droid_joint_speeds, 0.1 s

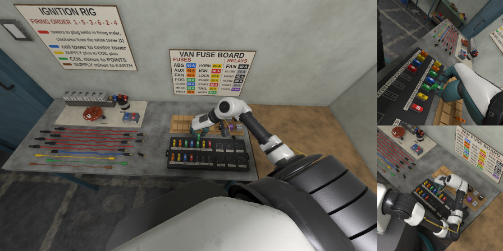R joints -1 39 97 -109 75 119, 371 -236 101, 0 0 -100, 47 88 0, 4, tips 15 37 124, 23 56 126, 7 56 125, -10 42 57, -22 42 52. Torso joints 448. Base. Head -25 55. Camera 56 -35 720, 52 -24 -82, -42 -91 0

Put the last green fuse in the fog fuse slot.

[-0.61, 0.14, 0.70, -0.08, -0.32, 0.38, 1.00, 0.000, 0.000, 0.000, 0.000, 0.000, 0.000, 0.000, 0.000, 0.000, -0.009, 0.011, -0.010, -0.005, 0.003, -0.012, 0.000, 0.000, 0.000, 0.00, 0.00, 0.00]
